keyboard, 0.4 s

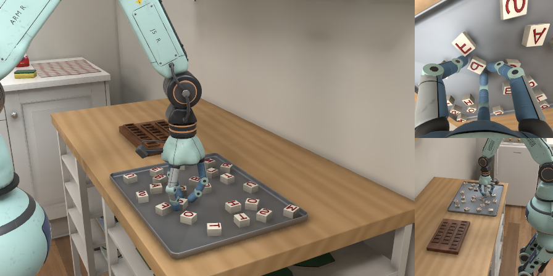R -57 472 942, -1 100 0, 38 1 93, 32, tips 0 -41 147, 13 8 147, -13 8 147. Base. Camera 1377, 0 33 94, 100 1 0

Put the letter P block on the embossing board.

> f1 x8 thumb 0 7 -1 index -3 -2 0 middle 3 -2 0
